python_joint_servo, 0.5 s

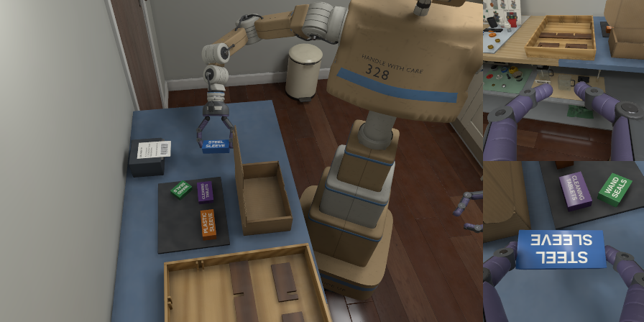R joints -39 59 41 104 -56 0 154, 343 -514 97, 63 25 -73, 26 -96 -11, 89, tips 0 -55 146, 0 50 147. L joints 14 52 -2 114 -55 1 149, 455 242 226, 59 -72 -38, -77 -64 0, 24, tips 0 20 146, 0 -20 146. Torso joints 608. Base. Camera 1154 -81 1041, -61 -25 -75, -38 92 0
right.servo_j([-0.678, 1.031, 0.707, 1.811, -0.972, -0.007, 2.680])
right.gripper.move(0.089)
right.move_thumb(0.000, -0.055, 0.146)
right.move_index(0.000, 0.050, 0.147)
left.servo_j([0.237, 0.900, -0.038, 1.986, -0.956, 0.019, 2.597])
left.gripper.move(0.024)
left.move_thumb(0.000, 0.020, 0.146)
left.move_index(0.000, -0.020, 0.146)
torso.move(0.608)
base.move(0.000, 0.000, 0.000)

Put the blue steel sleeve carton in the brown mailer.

right.servo_j([-0.723, 0.541, 0.683, 2.323, -0.855, -0.307, 2.686])
right.gripper.move(0.074)
right.move_thumb(0.000, -0.045, 0.147)
right.move_index(0.000, 0.035, 0.147)
left.servo_j([0.244, 0.899, -0.043, 1.981, -0.958, 0.017, 2.597])
left.move_thumb(0.000, 0.021, 0.146)
